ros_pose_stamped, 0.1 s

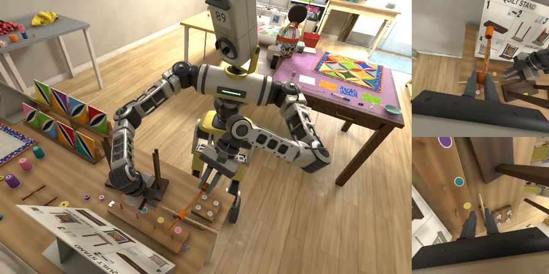R 499 -179 911, -24 32 -91, -94 16 31, 20. L 507 0 1089, 51 -26 -82, -36 -93 8, 17. Base. Camera 888 47 1659, -72 -12 -69, -24 97 8
right_pose: {position: {x: 0.4995, y: -0.1793, z: 0.9105}, orientation: {x: -0.616, y: 0.760, z: 0.207, w: 0.008}}
right_gripper: {position: 0.0197}
left_pose: {position: {x: 0.5069, y: 0.0000, z: 1.0894}, orientation: {x: 0.940, y: -0.164, z: 0.286, w: 0.090}}
left_gripper: {position: 0.0169}
base: {forward: 0.0000, left: 0.0000, turn_left: 0.000}

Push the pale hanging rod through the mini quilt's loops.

right_pose: {position: {x: 0.4935, y: -0.1698, z: 0.8893}, orientation: {x: -0.616, y: 0.760, z: 0.208, w: 0.005}}
right_gripper: {position: 0.0173}
left_pose: {position: {x: 0.5068, y: 0.0002, z: 1.0896}, orientation: {x: 0.940, y: -0.164, z: 0.286, w: 0.091}}
left_gripper: {position: 0.0000}
